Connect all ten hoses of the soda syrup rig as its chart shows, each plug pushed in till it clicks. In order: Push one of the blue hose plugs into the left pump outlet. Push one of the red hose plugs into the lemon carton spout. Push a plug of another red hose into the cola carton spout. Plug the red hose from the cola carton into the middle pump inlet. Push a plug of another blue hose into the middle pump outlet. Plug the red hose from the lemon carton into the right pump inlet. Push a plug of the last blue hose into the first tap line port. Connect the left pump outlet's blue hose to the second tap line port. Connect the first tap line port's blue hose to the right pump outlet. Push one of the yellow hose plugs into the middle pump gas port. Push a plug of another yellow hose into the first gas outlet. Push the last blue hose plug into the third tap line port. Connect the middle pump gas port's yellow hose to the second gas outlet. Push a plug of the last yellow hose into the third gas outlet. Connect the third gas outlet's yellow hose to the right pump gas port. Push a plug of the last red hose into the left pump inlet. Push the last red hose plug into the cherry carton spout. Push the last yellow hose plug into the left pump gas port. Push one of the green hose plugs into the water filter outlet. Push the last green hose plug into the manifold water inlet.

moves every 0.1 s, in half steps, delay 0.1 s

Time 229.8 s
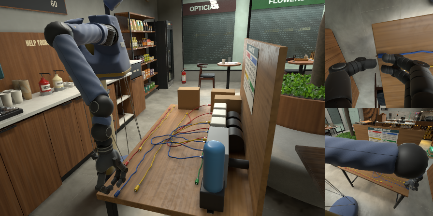C520 R441648416505600496551500586009t500484655i515516657m485515658e381491489

R501482510498552501500
R504484513500554500500t500499500
R506484513500554500500
R504482511501554502500
R504482511501552502500
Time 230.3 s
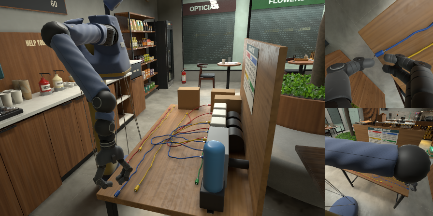C520 R442645419503600494584501554019t500478659i515520660m485520660e378491489

R504484511500550500500
R503488510500542500500
R500492508500536500500
R500500506500528500500
R500508506500522500500
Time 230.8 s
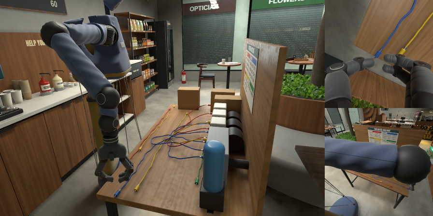C520 R443642421500600493599501515019t500478658i515520660m485520660e378491489

R499520504500512500500
R499530504500506500500
R497528503
R499518503
R497506503
